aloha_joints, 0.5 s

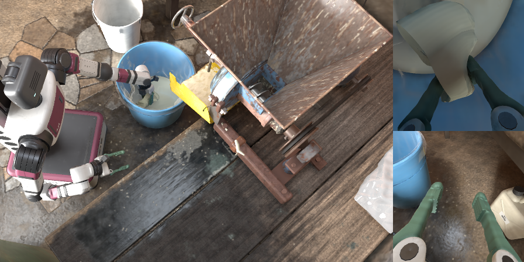R joints -14 16 135 -138 60 -10, 378 -116 459, 77 47 -44, 42 -88 -21, 51. L joints 25 21 35 50 -60 -139, 428 327 135, 17 -37 -91, 89 -34 30, 15. Torso joints 274. Camera 593 -555 2141, 6 34 -94, 99 8 9
[0.439, 0.363, 0.609, 0.877, -1.051, -2.431, 0.15, -0.250, 0.272, 2.362, -2.411, 1.045, -0.168, 0.51, 0.274]

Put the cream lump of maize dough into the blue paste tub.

[0.462, 0.364, 0.563, 0.882, -1.040, -2.450, 0.55, -0.251, 0.273, 2.361, -2.410, 1.044, -0.168, 0.51, 0.274]
